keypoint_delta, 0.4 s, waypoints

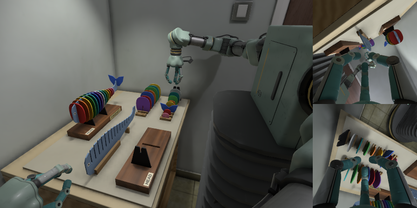R 106 304 941, 0 100 0, -36 0 -93, 23, tips 0 -19 146, 17 10 147, -17 10 147. L -232 353 305, 27 36 89, -96 0 29, 23, tips 0 20 147, 17 -10 147, -16 -9 147. Base. Camera 472, 1 43 90, 100 -1 0

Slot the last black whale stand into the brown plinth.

R525549585498500502503501500t500500500i500500500m500499499 L500500500496500502504500499t500500500i501500500m500500500
